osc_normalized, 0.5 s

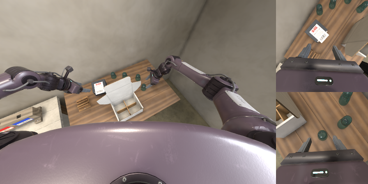R 560 -77 103, 1 50 -87, 100 -1 0, 75. L 433 364 239, 39 -19 -90, -53 -85 -5, 75. Base. Head 0 62. Camera 120 2 769, 47 0 -88, 0 -100 0

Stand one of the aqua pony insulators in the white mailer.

[0.000, 0.000, 0.000, 0.000, 0.000, 0.000, -0.37, 0.637, -0.273, -0.234, 0.108, -0.005, 0.229, -0.36, 0.000, 0.000, 0.000, 0.000, 0.000]
